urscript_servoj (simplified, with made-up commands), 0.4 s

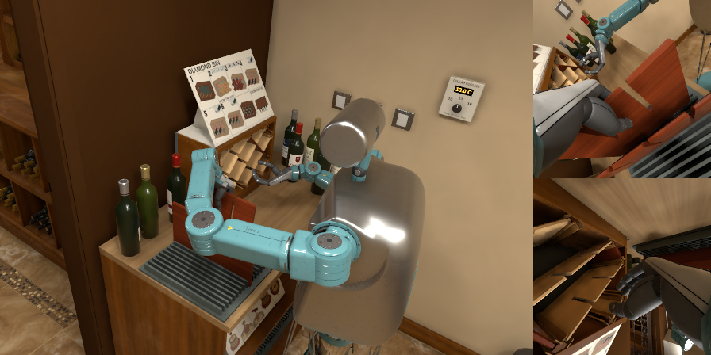R joints -13 31 25 110 -78 41 -25, 477 -403 217, 92 4 38, 25 68 -69, 27, tips 15 26 124, 21 68 125, 4 67 125. L joints 87 6 -76 74 94 -76 -35, 467 -63 237, 4 15 -99, 17 97 15, 4, tips 15 -38 124, 20 -56 125, 5 -57 125. Torso joints 359. Base. Camera -20 944 1053, 27 -81 -52, -92 -37 10
right: servoj([-0.2351, 0.5427, 0.4423, 1.9184, -1.3683, 0.7100, -0.4356])
right: rq_move(185)
right: set_thumb([0.015, 0.026, 0.124])
right: set_index([0.021, 0.068, 0.125])
right: set_middle([0.004, 0.067, 0.125])
left: servoj([1.5187, 0.1126, -1.3266, 1.2941, 1.6393, -1.3350, -0.6127])
left: rq_move(245)
left: set_thumb([0.015, -0.038, 0.124])
left: set_index([0.020, -0.056, 0.125])
left: set_middle([0.005, -0.057, 0.125])
set_torso([0.359])
set_base([0.000, 0.000, 0.0000])

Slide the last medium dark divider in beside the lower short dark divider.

right: servoj([-0.2727, 0.3630, 0.4529, 1.9590, -1.1250, 0.9460, -0.8267])
right: rq_move(184)
right: set_middle([0.004, 0.068, 0.125])
left: servoj([1.4988, 0.1280, -1.2351, 1.3404, 1.7148, -1.3115, -0.5472])
left: rq_move(255)
left: set_thumb([0.017, -0.057, 0.117])
left: set_index([0.020, -0.043, 0.119])
left: set_middle([0.005, -0.049, 0.121])
set_base([0.000, 0.000, 0.0001])
